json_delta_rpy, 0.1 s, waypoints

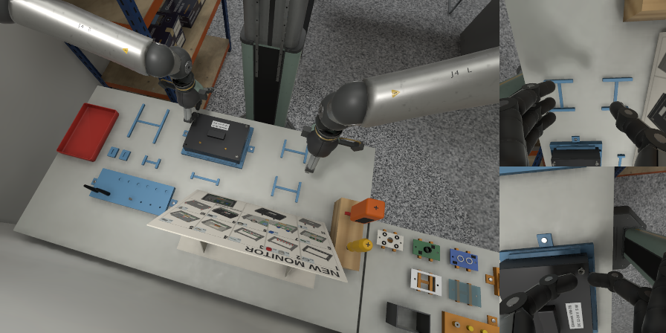R 243 -179 65, -1 -1 -100, -100 0 1, 11, tips 0 -15 129, 23 99 133, 0 13 131, -23 101 131. L 330 225 130, -1 0 -100, 99 -11 -1, 69, tips 0 44 145, 23 -43 147, 0 -43 147, -23 -43 147. Base. Camera 642 134 789, -33 -11 -94, -27 96 -2

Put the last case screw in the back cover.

{"right": {"position": {"x": 20.6, "y": -6.6, "z": 8.8}, "grip": 0.12, "thumb": {"thumb_x": 0.0, "thumb_y": -2.0, "thumb_z": 0.0}, "index": {"index_x": 0.0, "index_y": 4.0, "index_z": -4.0}, "middle": {"middle_x": 0.0, "middle_y": 2.0, "middle_z": 0.0}, "ring": {"ring_x": 0.0, "ring_y": 1.9, "ring_z": -2.0}}, "left": {"position": {"x": 0.1, "y": 0.6, "z": -0.2}, "rotation": {"roll": -0.1, "pitch": -0.2, "yaw": 0.1}, "thumb": {"thumb_x": 0.0, "thumb_y": 0.5, "thumb_z": 0.0}}, "base": {"forward": 0.1, "left": -0.1, "turn_left": 0.0}}
